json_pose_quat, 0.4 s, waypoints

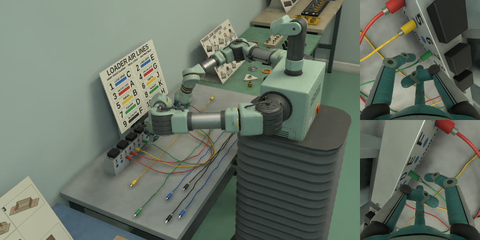R 624 -134 57, 36 0 -93, -93 0 -36, 29, tips 0 28 103, 17 9 146, -17 9 146. L 623 144 56, 36 0 -93, 93 1 36, 29, tips 0 -28 102, 17 -9 146, -17 -10 147. Base. Camera -312 1406 1160, 43 -72 -54, -87 -49 -5
{"right": {"position": [0.624, -0.134, 0.057], "rotation": [0.129, -0.693, 0.697, -0.131], "gripper": 0.029, "thumb": [0.000, 0.028, 0.103], "index": [0.017, 0.009, 0.146], "middle": [-0.017, 0.009, 0.146]}, "left": {"position": [0.623, 0.144, 0.056], "rotation": [0.130, 0.691, 0.699, 0.129], "gripper": 0.029, "thumb": [0.000, -0.028, 0.102], "index": [0.017, -0.009, 0.146], "middle": [-0.017, -0.010, 0.147]}, "base": [0.000, 0.000, 0.000]}

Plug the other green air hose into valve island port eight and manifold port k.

{"right": {"position": [0.566, -0.164, 0.092], "rotation": [0.102, -0.518, 0.833, -0.167], "middle": [-0.017, 0.009, 0.145]}, "left": {"position": [0.570, 0.234, 0.094], "rotation": [0.101, 0.512, 0.837, 0.166], "middle": [-0.017, -0.010, 0.146]}}
